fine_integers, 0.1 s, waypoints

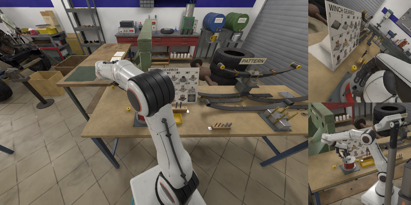R 571 -11 143, -4 -6 -100, -33 -94 7, 19, tips 22 46 177, 34 87 178, 9 87 178, -14 57 94, -30 55 85. Base. Camera 17 122 650, 66 -31 -69, -42 -91 0
57053,-1148,14251,30305,-5188,-499,1948,2167,4604,17655,3376,8658,17796,901,8706,17773,-1410,5663,9383,-3029,5536,8480,0,0,0

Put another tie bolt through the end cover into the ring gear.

56841,-1245,14290,30073,-5156,-299,1948,2126,4645,17649,3378,8721,17844,851,8715,17748,-1418,5663,9394,-2951,5542,8420,-31,-43,0
